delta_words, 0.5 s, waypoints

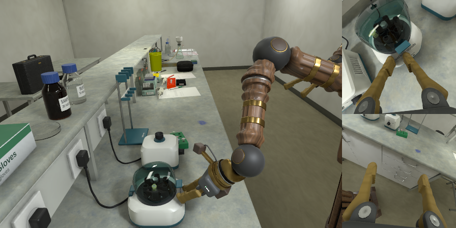R 540 344 1003, -86 49 -16, -19 -2 98, 100. L 17 453 497, -66 69 30, 47 7 88, 20. Camera 533, -2 40 92, 100 5 0

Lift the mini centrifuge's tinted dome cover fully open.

R right 0 L right 2 up 4 away 25 tipaway 1 ccw 2 tipleft 1 close 14
